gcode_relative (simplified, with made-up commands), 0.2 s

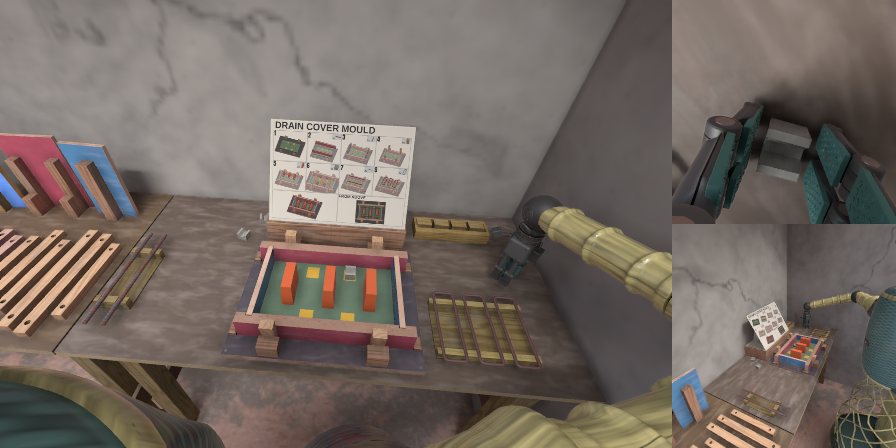R 524 -864 783, 1 0 -100, 43 -90 0, 44. Base. Camera 66 -222 1492, 72 -19 -67, -23 -97 3

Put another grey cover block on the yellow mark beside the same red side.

G91 G1 X0.4 Y0.0 Z0.4 A0.0 B0.0 C0.0 S24.9
